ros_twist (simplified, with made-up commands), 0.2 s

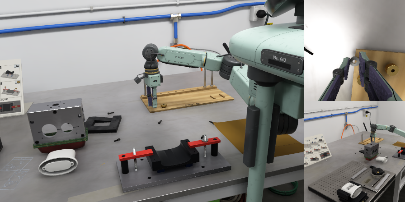R 727 271 51, 0 0 -100, 100 7 0, 19. Base. Camera -461 563 516, 91 -22 -35, -25 -97 -6

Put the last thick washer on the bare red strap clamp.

twist: {linear: {x: -0.227, y: 0.096, z: 0.059}, angular: {x: 0.00, y: 0.01, z: 1.03}}
gripper: {position: 0.010}
cmd_vel: {linear: {x: 0.000, y: 0.000}, angular: {z: 0.00}}
